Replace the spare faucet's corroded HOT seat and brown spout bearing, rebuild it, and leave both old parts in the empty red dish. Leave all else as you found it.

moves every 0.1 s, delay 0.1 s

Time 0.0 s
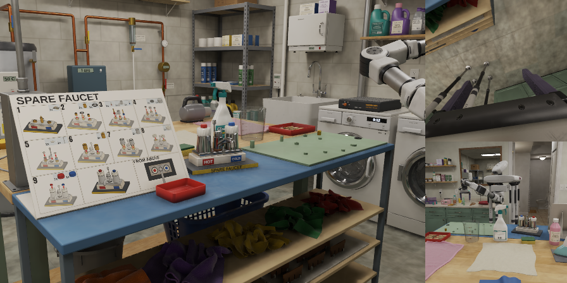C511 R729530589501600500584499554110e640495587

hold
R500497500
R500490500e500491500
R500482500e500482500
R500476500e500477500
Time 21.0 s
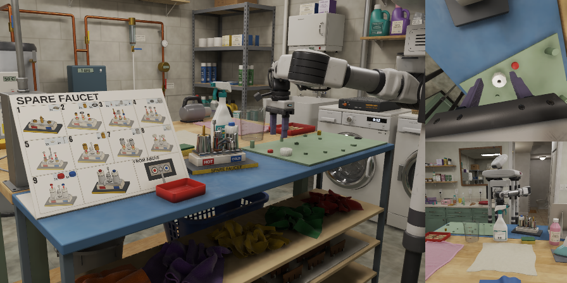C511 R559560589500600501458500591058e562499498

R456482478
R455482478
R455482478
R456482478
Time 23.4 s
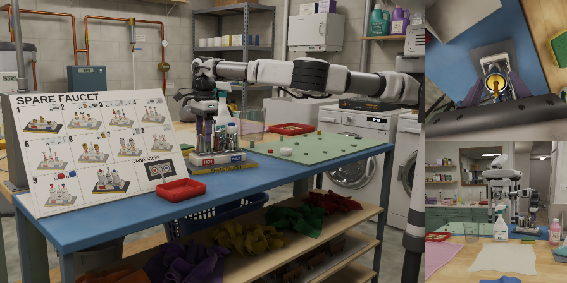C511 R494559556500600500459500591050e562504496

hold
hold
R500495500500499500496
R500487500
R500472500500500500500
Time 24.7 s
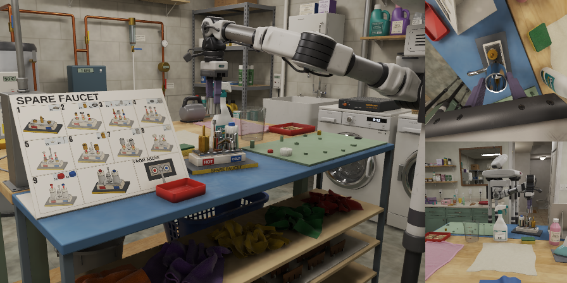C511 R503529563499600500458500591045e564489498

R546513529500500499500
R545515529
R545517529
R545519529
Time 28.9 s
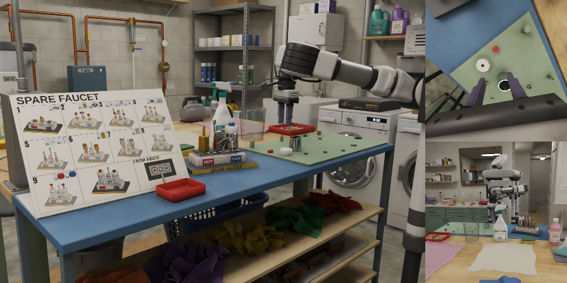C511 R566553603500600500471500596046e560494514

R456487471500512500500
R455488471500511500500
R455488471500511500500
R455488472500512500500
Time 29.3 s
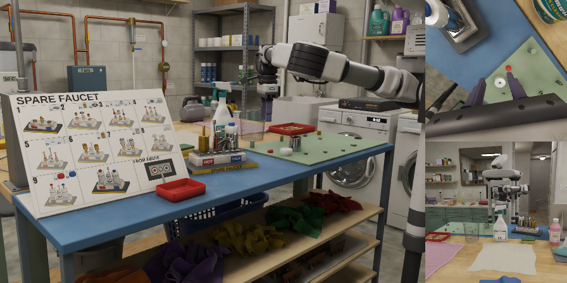C511 R547547591501600500488500599046e562494502

R455488471499512501500
R455487472499512501500
R455487472500512500500
R455487472500512500500
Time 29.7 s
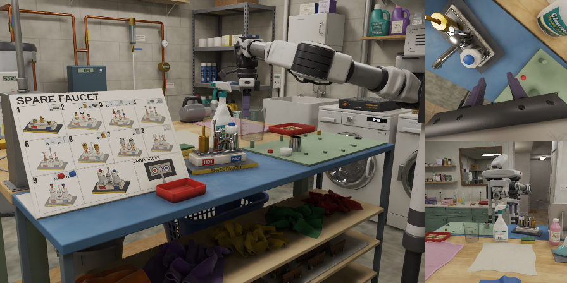C511 R527541578500600500507500600046e563495496

R455487471500511501500
R455487471500511501500
R455488472500512500500
R457491474499511500500
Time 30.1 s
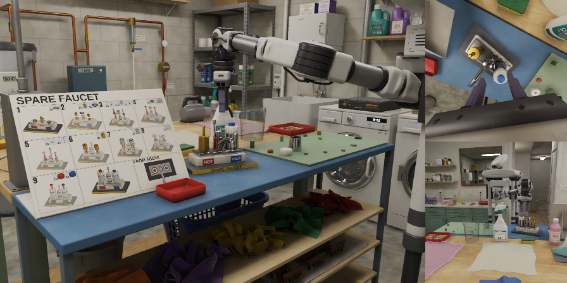C511 R507536565501600501524499597046e564494495

R462498476499510501500
R476518485500507501500
R489539494
R496549499
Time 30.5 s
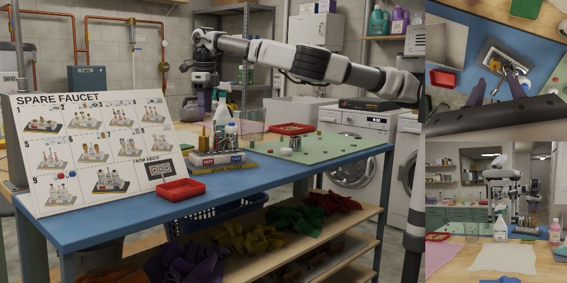C511 R494539556501600500536500593046e562496499

R499548500
R500536500
R500522500
R501510501
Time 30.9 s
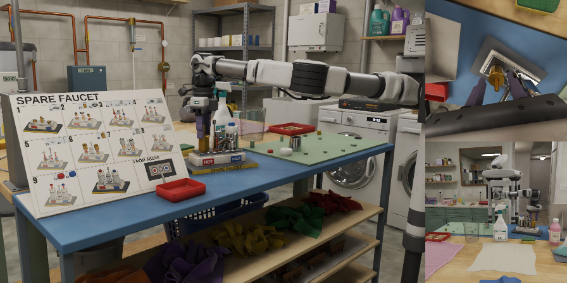C511 R493557556500600500536500593046e561505496

hold
R500500500
hold
R500500500500500500460
R500500501500500500460
R500500501500500500460
R500500500
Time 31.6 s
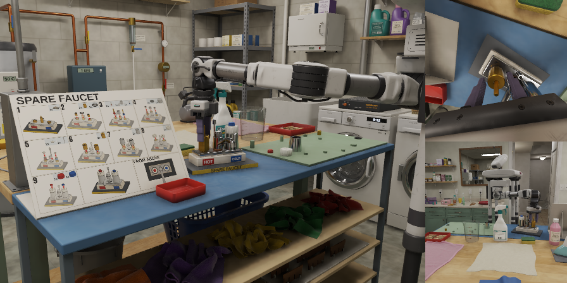C511 R494559556500600500536500593046e561507496

hold
R500500500500500500464
R500500500500498500500
R500500500500483500500
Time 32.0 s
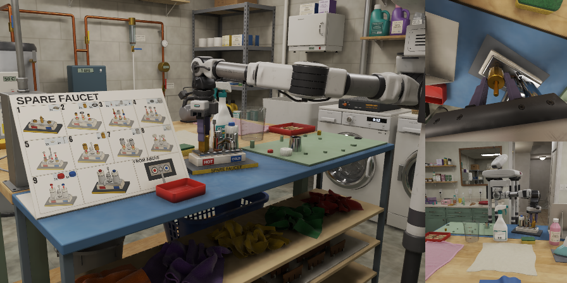C511 R494559556500600500536500593035e561507496

R500500500500466500500
R500500500500454500500
R500500500500447500500
R500500500500445501500
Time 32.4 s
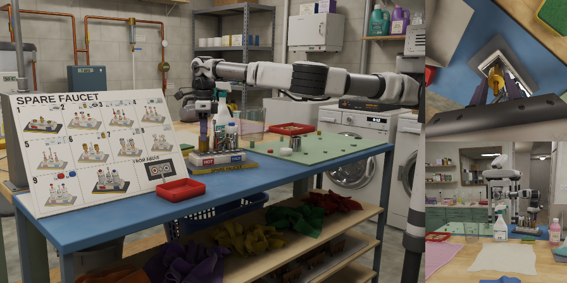C511 R494559556500600500493500600035e561506496

R500500500500445501500
R500500500500445500500
R500500500500445500500
R500500500500445500500
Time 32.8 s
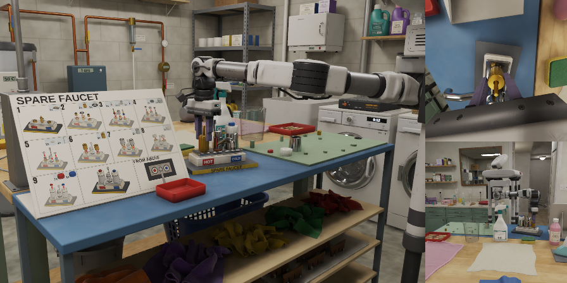C511 R494559556500600500422500562035e562505496

R500500500500445500500
R500500500499445500500
R499500500499445500500
R499500500500445500500
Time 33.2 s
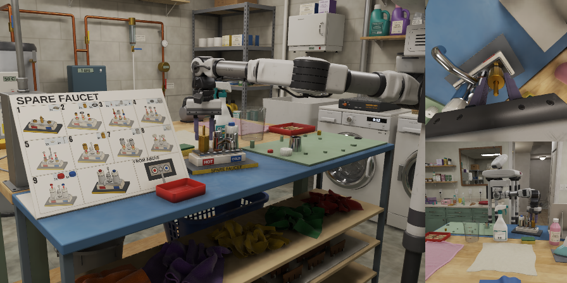C511 R494559556500600500401500485035e562504496

R499500500500445501500e500501499
R499500500500445501500
R499500500500445500500
R499500500499445501500
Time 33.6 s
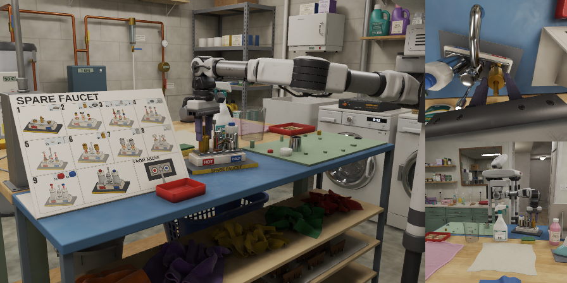C511 R494559556500600500445500417035e562503496

R499500500499445501500
R499500500499445500500
R499500500499445500500
R499500500499445500500
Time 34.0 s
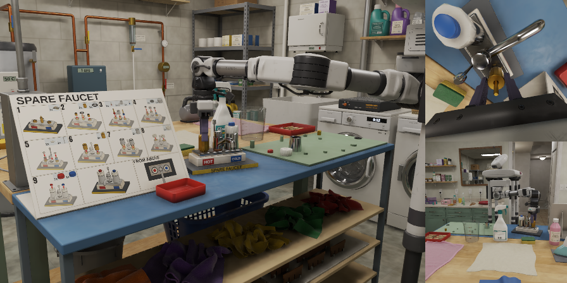C511 R494559556500600500524500403035e562502496

R499500500499445500500
R499500500499445500500
R500500500499445500500
R500500500499445500500
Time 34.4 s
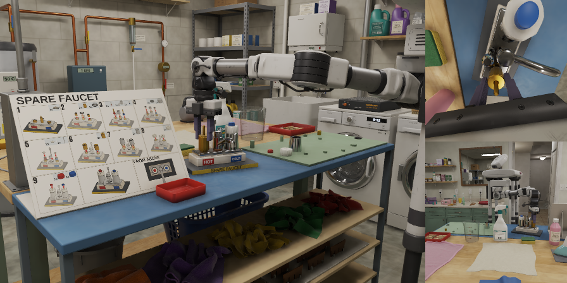C511 R494559556500600501588500452035e562500496

R500500500499448500500
R500500500499458500500
R500500500499471500500
R500500500500485500500
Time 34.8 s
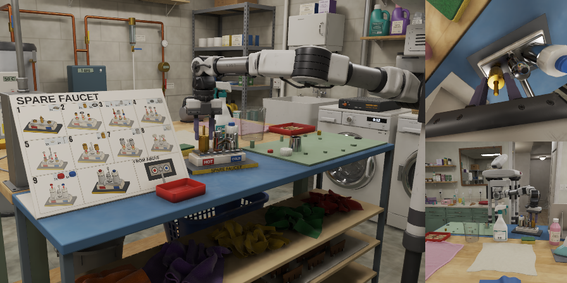C511 R494559556500600500597500524035e562497497

R500500500500495500500
hold
hold
R500500500500500500510
R500500500500500500508
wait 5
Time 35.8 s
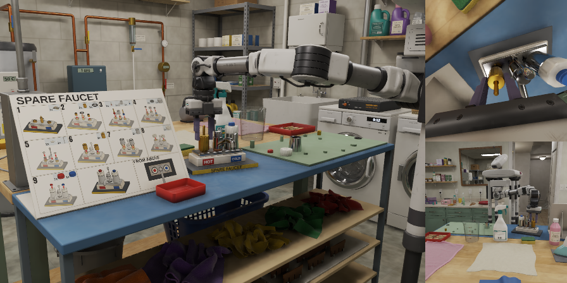C511 R494559556500600500593500537035e563497497

hold
hold
hold
R500500500500509500500
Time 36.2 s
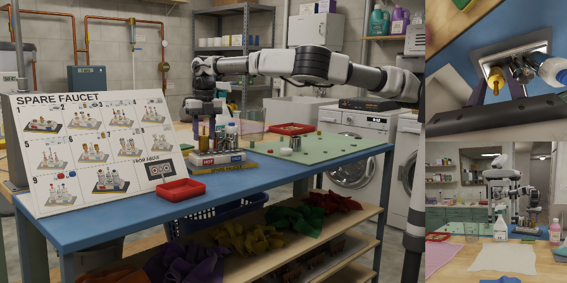C511 R494559556500600500593500537043e563497497

R500500500500526500500
R500500500500541499500
R500500500500550499500
R500500500500555500500
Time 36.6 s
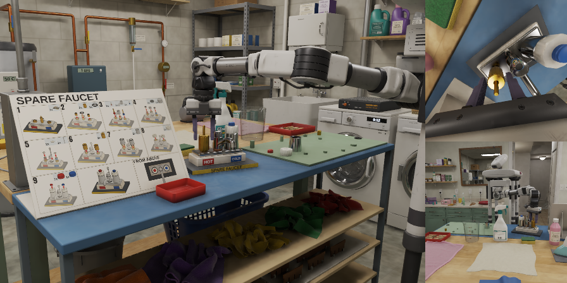C511 R494559556500600500600500493043e562498497

R500500499500556500500
R500500500500556500500
R499500500501556500500
R500500500501556500500
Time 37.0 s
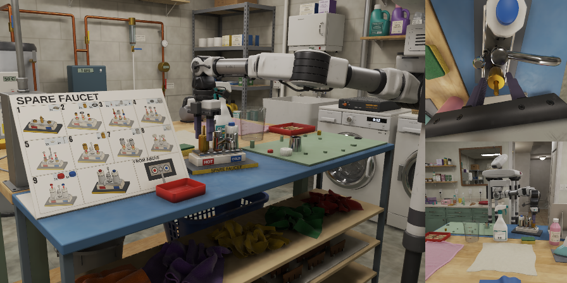C511 R494559557500600500561500421043e562500497

R500500499500556500500
R500500500500556500500
R500500501500556500500
R500500501500556500500
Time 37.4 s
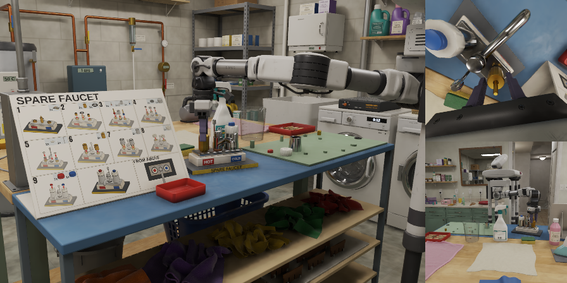C511 R494559556500600500482500402043e562501496

R500500500500556500500
R500500500500556500500
R500500500500556500500
R500500500500556499500
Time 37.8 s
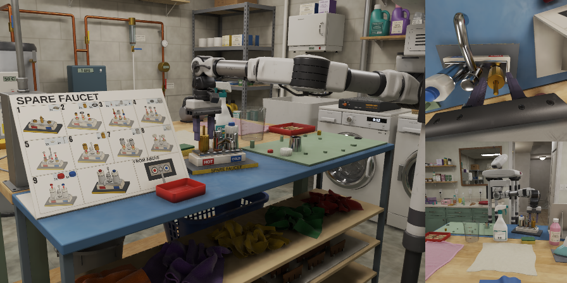C511 R494559556500600500414500449043e562503496

R500500500500556499500
R500500500500556500500
R500500500500556500500
R500500500500556500500
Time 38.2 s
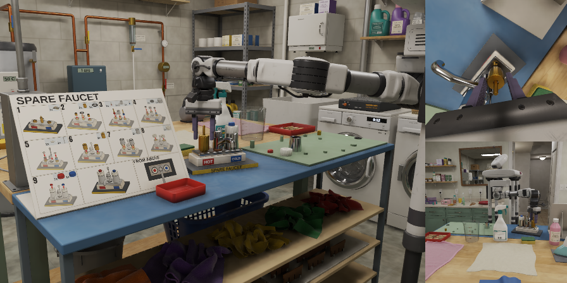C511 R494558556500600500405500530043e562504496

R500500500500556500500
R500500500500556499500
R500500500500556499500
R500500500500556500500
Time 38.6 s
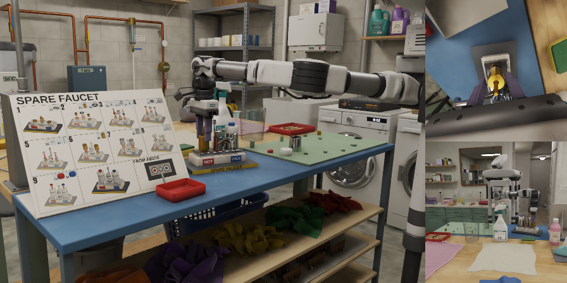C511 R494559556500600500459500591043e561505496

R500500500500556500500
R500500500500549500500
R500500500500537500500
R500500500500522500460
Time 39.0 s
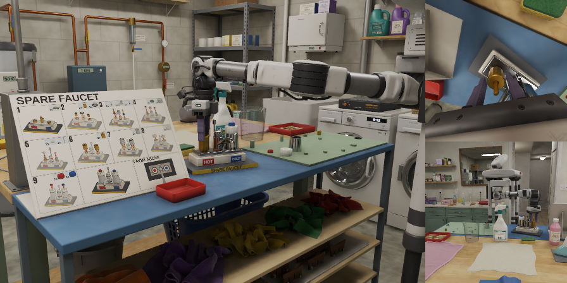C511 R494559556500600500534500594043e561505496

R500500500500509500460
R500500500500502500460
hold
R500500500500500500463
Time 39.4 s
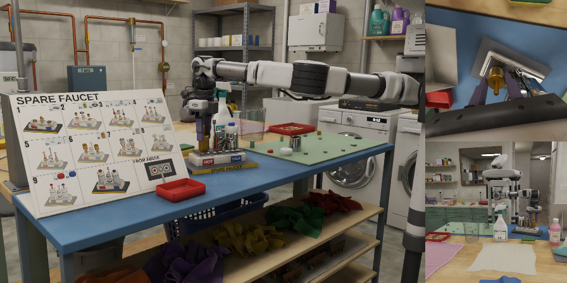C511 R494558556500600500547500588035e561506496

hold
R500500500500490500500
R500500500500473500500
R500500500500459500500e499504501
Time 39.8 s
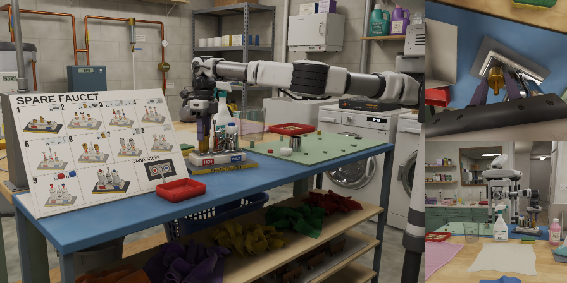C511 R494558556500600500537500593035e561506496

R500500500500450500500
R500500500500445500500
R500500500500444500500
R500500500500444500500
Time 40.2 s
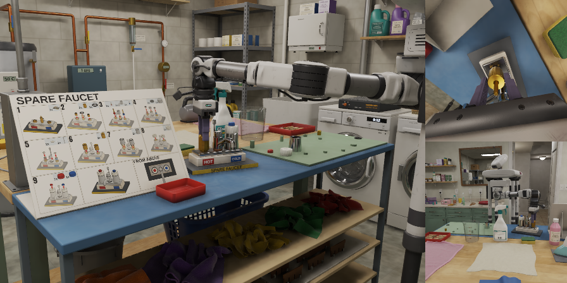C511 R494558556500600500462500593035e561506496

R500500500500444500500
R500500500500444500500
R500500500500444500500
R500500500500444500500
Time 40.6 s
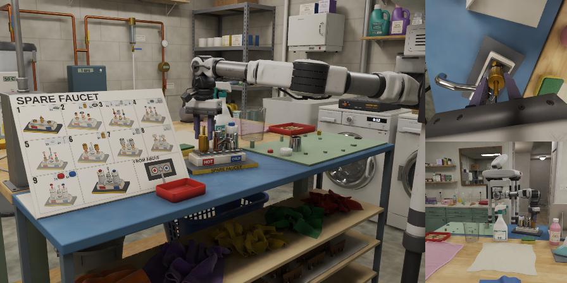C511 R494558556500600500406500533035e561505496

R500500500500444500500
R499500500499444500500
R499500500499444500500
R499500501500444501500
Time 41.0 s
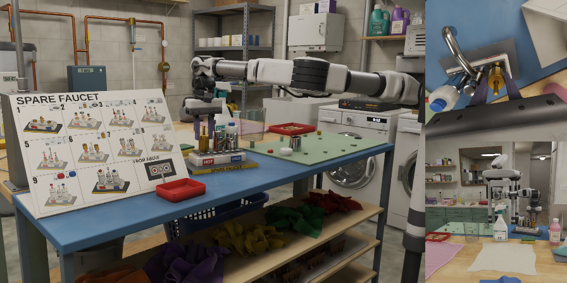C511 R494558556501600500412500452035e562504496

R499500500500444501500
R499500500500444501500
R499500500499444501500
R499500500499444501500
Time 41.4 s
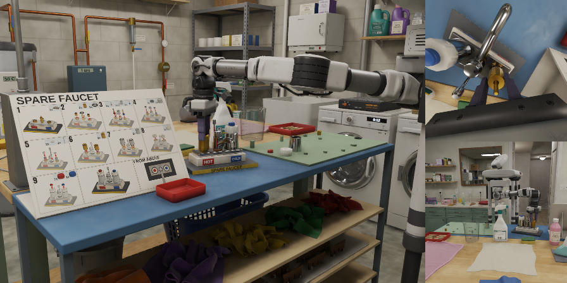C511 R494558556500600500478501402035e562502496

R499500500499443501500
R499501500499443500500
R499501500499444500500
R499501500499444500500
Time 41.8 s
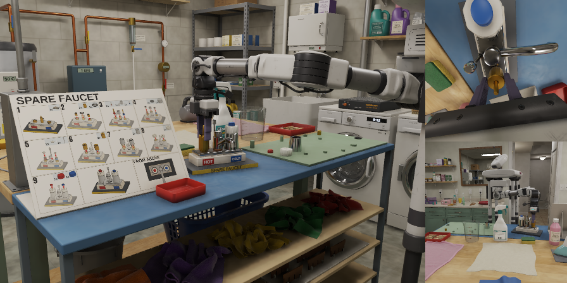C511 R494558556500600501559501419035e562500496

R499501500499444500500
R499501500499444500500e500498502
R500501500499444500500
R500501499499451500500
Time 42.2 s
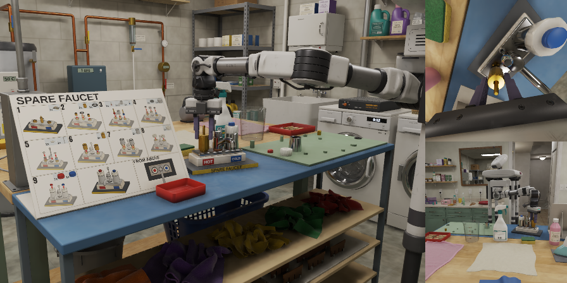C511 R494558557500600500600500490035e562499496

R500501499500463500500
R500501499500477499500
hold
hold
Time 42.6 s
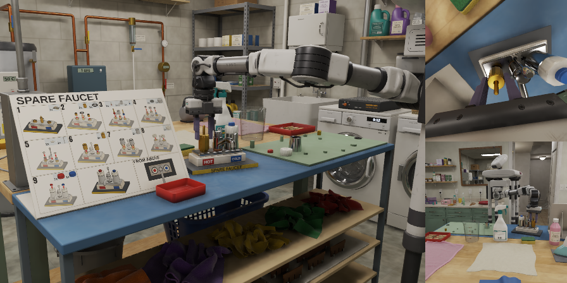C511 R494558557500600500593500537035e563497497

hold
R500501500500500500510
R500501500500500500508
hold
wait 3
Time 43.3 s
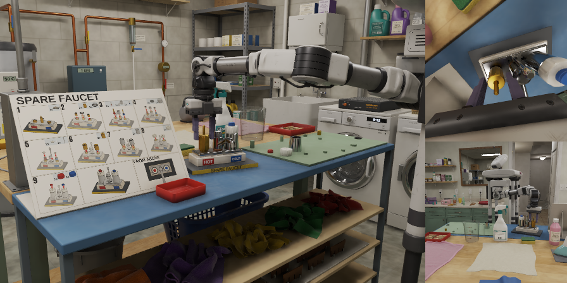C511 R494558556500600500593500537043e563497497

R500499500500509500500
R500500500500526500500
R500500500500541500500
R500500500500550500500
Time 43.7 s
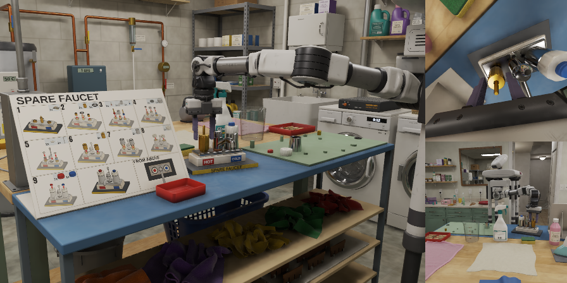C511 R494558556500600500598500520043e562498497

R500500500500555500500
R500500500500556500500
R500500500500556500500
R500500500500556500500
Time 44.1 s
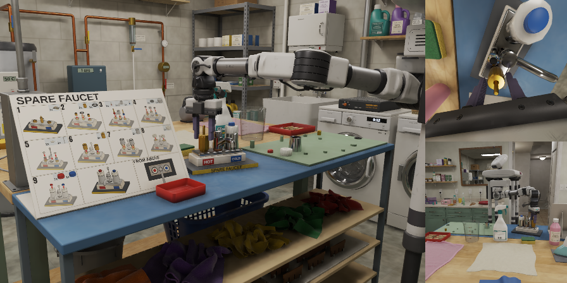C511 R494558556500600500583500444043e562500496

R500500500500556500500
R500500500500556500500
R500500500500556500500
R500500500500556500500
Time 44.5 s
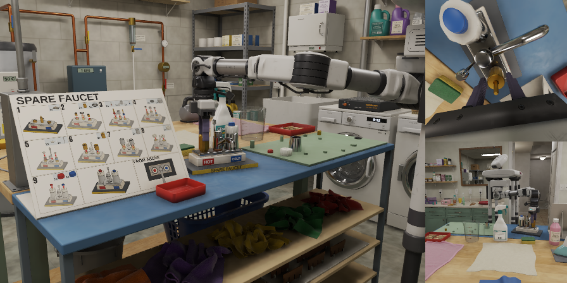C511 R494558556500600500513500401043e562501496

R500500500500556500500
R500500500500556500500
R500500500500556500500
R500500500500556499500
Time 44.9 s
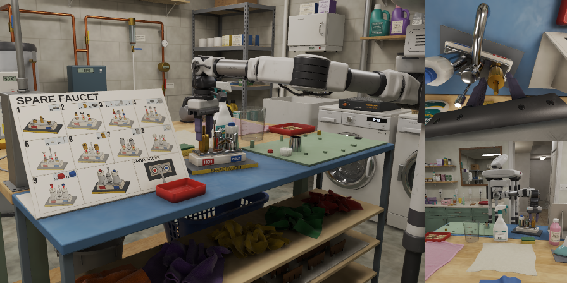C511 R494558556500600500434500424043e562503496

R500500500500556499500
R500500500500556500500
R499500500500556500500
R500500500500556500500
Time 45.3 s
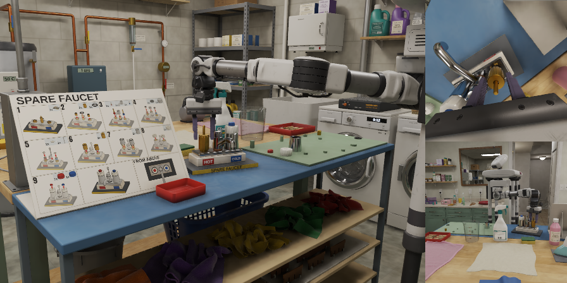C511 R494558556500600500400500499043e562504496

R500500501500556500500
R500500500500556500500
R500500500500556499500
R500500500500556499500
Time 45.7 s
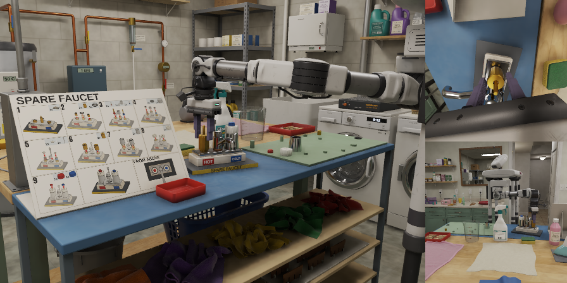C511 R494558557500600500433500574043e562505496

R500500500500556500500
R500500500500556500500
R500500500500549500500
R500500500500537500500
